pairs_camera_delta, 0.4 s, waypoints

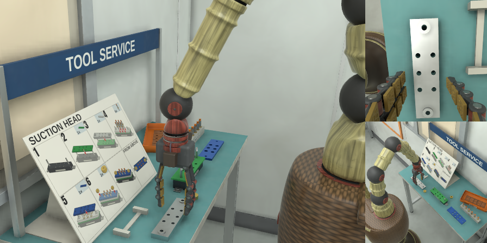R -21 218 1038, -2 94 34, -94 -13 31, 66. Base. Camera 605, 3 -94 -34

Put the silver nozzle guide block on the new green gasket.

position x=-2 y=+24 z=+8 rotation rx=+0.0 ry=+0.5 rz=+0.1 grip=-6 | base forward=+0 left=+0 turn_left=+0.0
